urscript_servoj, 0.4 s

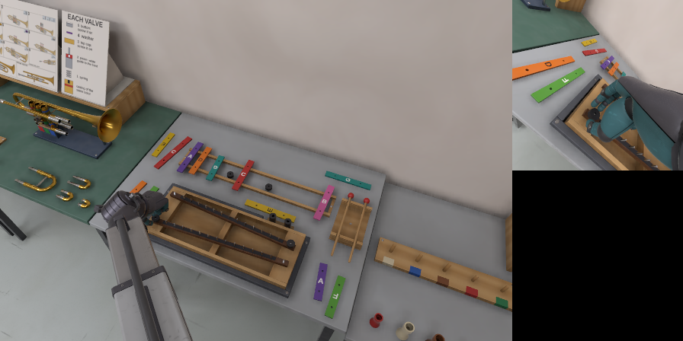R joints -71 75 153 -32 -51 58, 338 641 71, 0 -2 -100, 88 47 -1, 25, tips 16 27 122, 24 67 123, 6 68 123, -8 29 66, -18 31 58. Torso joints 701. Base. Camera 111 7 1000, 47 44 -76, 69 -73 1
servoj([-1.2392, 1.3032, 0.153, -0.5538, -0.8962, 1.0049])
rq_move(186)
set_thumb([0.016, 0.027, 0.122])
set_index([0.024, 0.067, 0.123])
set_middle([0.006, 0.068, 0.123])
set_ring([-0.008, 0.029, 0.066])
set_little([-0.018, 0.031, 0.058])
set_torso([0.701])
set_base([0.000, 0.000, 0.0000])

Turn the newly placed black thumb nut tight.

servoj([-1.0977, 1.2947, 0.138, 0.1655, -0.6664, -0.2650])
rq_move(185)
set_middle([0.006, 0.069, 0.123])
set_ring([-0.008, 0.029, 0.068])
set_little([-0.017, 0.031, 0.059])
set_base([0.000, 0.000, 0.0002])
